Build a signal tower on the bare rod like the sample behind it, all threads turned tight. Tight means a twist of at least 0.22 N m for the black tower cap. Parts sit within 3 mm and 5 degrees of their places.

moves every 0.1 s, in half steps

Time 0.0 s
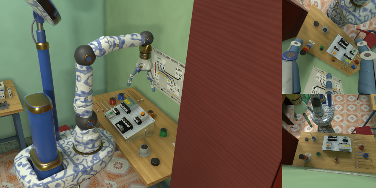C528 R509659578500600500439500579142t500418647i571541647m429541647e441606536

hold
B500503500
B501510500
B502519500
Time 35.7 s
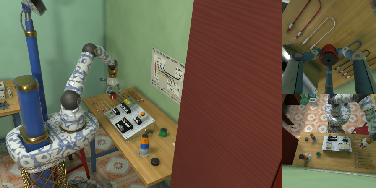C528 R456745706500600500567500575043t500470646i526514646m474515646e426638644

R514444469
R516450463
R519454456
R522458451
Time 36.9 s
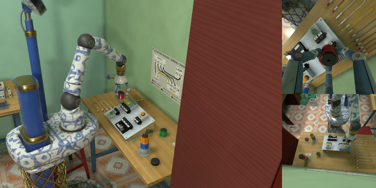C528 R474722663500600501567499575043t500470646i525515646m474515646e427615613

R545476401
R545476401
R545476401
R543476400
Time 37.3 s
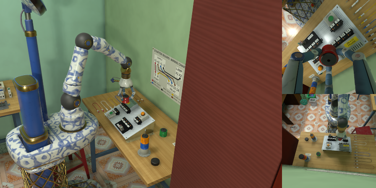C528 R483717641500600501567500575043t500470646i525515646m474515646e426611602

R544476403
R544476403
R544478403
R545476401
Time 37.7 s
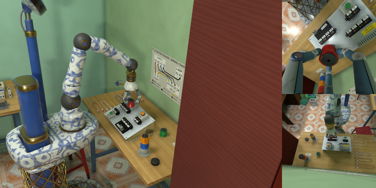C528 R492712620500600501567500575043t500470646i525515646m474515646e426609594

R545476401
R544478403
R542478402
R545476401
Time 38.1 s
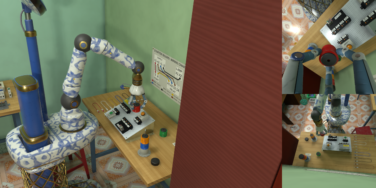C528 R501707598500600501567500575043t500470646i525515646m474515646e429609590

R545476401
R544478403
R540478406
R539478412
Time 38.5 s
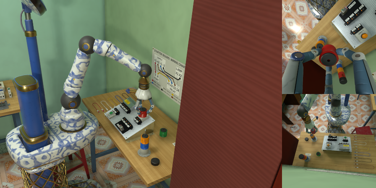C528 R510702577500600501567500575043t500470646i525515646m474515646e435611588

R531482430e532512499
R521490452
R511494476
hold
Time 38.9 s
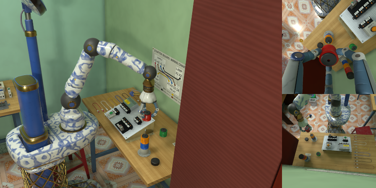C528 R515700565500600501567500574043t500470646i525515646m474515646e441613587

hold
hold
hold
R497516501
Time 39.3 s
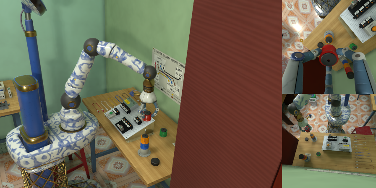C528 R515700565500600500567500574043t500470646i525515646m474515646e441613587

R497534501
R497552501
R495564502
R496558500
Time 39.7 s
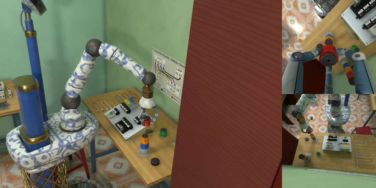C528 R515710566500600500567500575043t500470646i525515646m474515646e444615588

R498546499
R500532500
R499526502
R500526500
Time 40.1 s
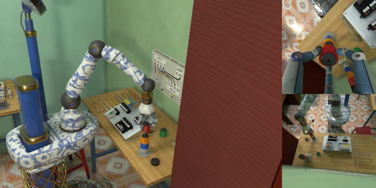C528 R514719566500600500567500575043t500470646i525515646m474515646e447616588

R500532500
R500540500
R500544500
R500534500i481489491m519489491
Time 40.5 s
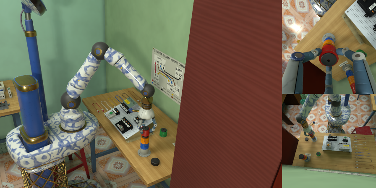C528 R514727566500600500567500574043t500470646i525515646m474515646e451619589

R500520500t500511496i486492494m515492494
R500508500t500504499i495497499m505497499
Rt500499500i500501500m499500500
Rt500499500i501501500
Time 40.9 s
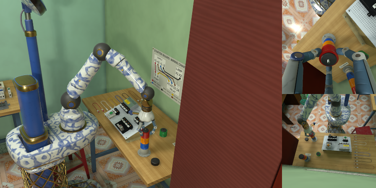C528 R514730566500600500567500574046t500468646i527515646m473515646e453620589

Rt500498500m498500500
Rt500498500i501501500m498501500
Rt500495500i505503500m495503500
Rt500493500i507504500m494504500
hold
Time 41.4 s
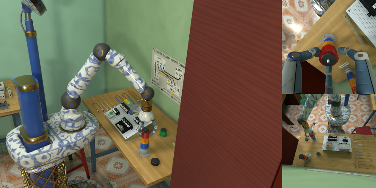C528 R514730566500600500567500574059t500461646i532519646m467519646e453620589

Rm497502500
hold
Rm499501500
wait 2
R501480498t500497500i503502500m497502500
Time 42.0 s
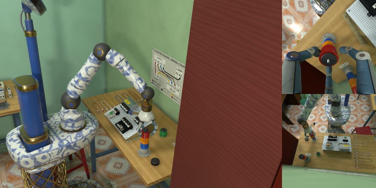C528 R514730566500600500567500574064t500460646i535520646m465520646e453620589

R502460496
R507448490
R514444483
R522454471
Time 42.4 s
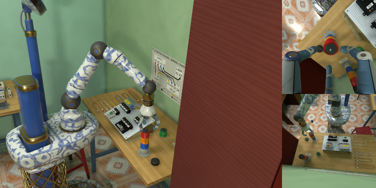C528 R517718563500600500567500574070t500457646i537522646m463522646e449617588

R530470462
R536488456
R536502454
R533516456
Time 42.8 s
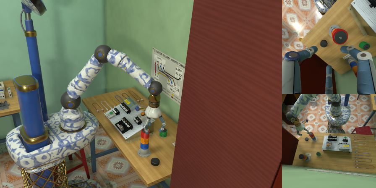C528 R524716553500600501567500574070t500457646i537522646m462522646e455621584

R531526460
R527534467
R522544471
R517554477
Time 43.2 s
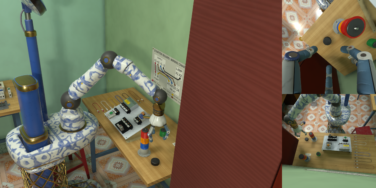C528 R529725546500600501567500574070t500457646i537522646m462522646e463627581

R514564483e536532497
R511576488e538536498
R507586490
R503592495
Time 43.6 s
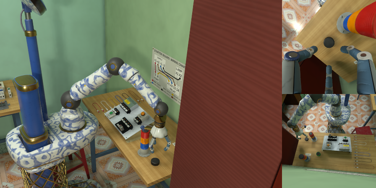C528 R532742543500600501567500574070t500457646i537522646m462522646e471635579

R500588500
R499572502
R498550499
R500526500
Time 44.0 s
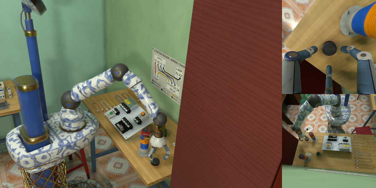C528 R531756544500600501567500574070t500457646i537522646m462522646e477643577

hold
hold
hold
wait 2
R496510500
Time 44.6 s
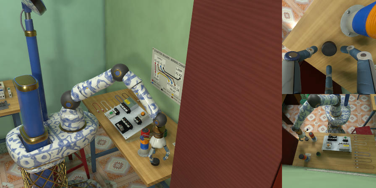C528 R532757544500600500567500574070t500457646i537522646m462522646e477643577

R493522501t500503500i498499500m502499500
R494526503t500502500i497498500m503498500
R495526502t500508499i490494498m510494498
R497522501t500502500i498498500m503498500
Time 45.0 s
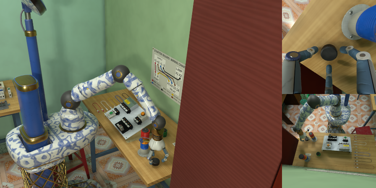C528 R530762544500600500567500574062t500460646i534520646m466520646e479645576

R497518501t500506499i494496499m507496499
Rt500498501i503502501m497502501
R500502500
Ri503502501
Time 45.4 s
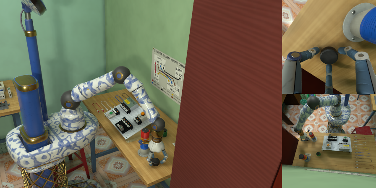C528 R530764544500600500567500574059t500462647i532519646m468519646e479646576

R500500500t500506500i495497500m505497500
Rt500512500i490494500m510494500
Rt500513500i490494500m510494500
Rt500502500i498499500m502499500
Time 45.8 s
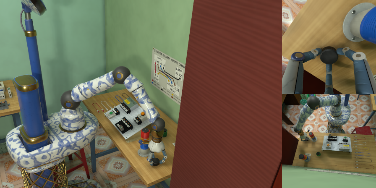C528 R530764544500600500567500574046t500470647i527516647m473516647e479646576

Rt500506497i492495497m509495497
Rt500512494i484490492m516490492
Rt500516493i480488490m520488490
Rm519489491
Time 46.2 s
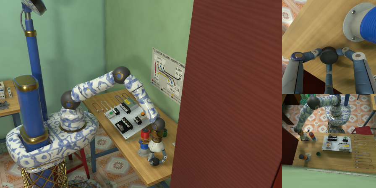C528 R530764544500600500567500574043t500470646i526515646m474515646e479646576

Ri481490492
hold
hold
R500480500
R500456500
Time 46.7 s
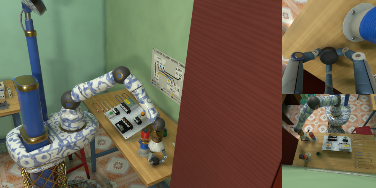C528 R530764544500600500567500574043t500471646i526515646m474515645e479646576

R500428500
R500412500
R500410500e468460517
R500420500499496502500
